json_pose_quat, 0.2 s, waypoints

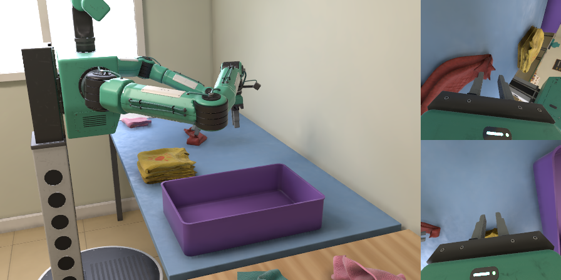R 575 -212 211, 8 0 -100, -18 -98 -2, 23. L 533 192 59, -54 -54 -64, -45 -46 76, 34. Base. Camera -58 -1732 740, 31 89 -34, 94 -33 -2
{"right": {"position": [0.575, -0.212, 0.211], "rotation": [0.006, -0.995, 0.091, -0.040], "gripper": 0.023}, "left": {"position": [0.533, 0.192, 0.059], "rotation": [0.390, 0.840, -0.342, -0.161], "gripper": 0.034}, "base": [0.000, 0.000, 0.000]}

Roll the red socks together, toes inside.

{"left": {"position": [0.541, 0.201, 0.068]}}
